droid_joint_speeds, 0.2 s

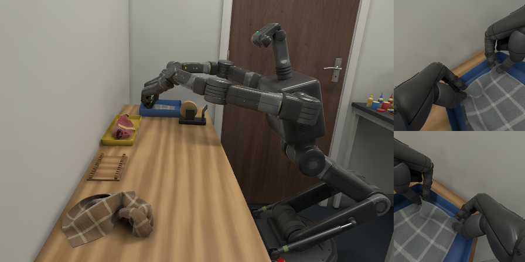R joints 125 61 -106 81 -76 42 -168, 685 -336 845, 12 27 -96, 97 16 17, 0, tips 16 37 124, 21 54 126, 4 50 125, -10 43 56, -22 42 51. L joints 115 -15 -92 48 65 -55 66, 686 -227 844, 12 -27 -96, -97 18 -17, 0, tips 16 -37 124, 26 -49 125, 5 -46 124, -10 -43 56, -22 -42 51. Torso joints 102. Base. Camera 611 1301 1231, -10 -94 -32, -99 9 6

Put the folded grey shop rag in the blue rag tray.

[-0.08, -0.05, 0.00, -0.06, -0.02, -0.10, 0.00, 1.00, 0.000, 0.000, 0.000, 0.000, 0.000, 0.000, 0.000, 0.000, 0.000, 0.000, 0.000, 0.000, 0.000, 0.000, 0.000, -0.06, -0.04, -0.02, -0.12, -0.04, 0.08, -0.03, 1.00, 0.000, 0.000, 0.000, 0.000, 0.000, 0.000, 0.000, 0.000, 0.000, 0.000, 0.000, 0.000, 0.000, 0.000, 0.000, 0.000, 0.000, 0.000, 0.00]
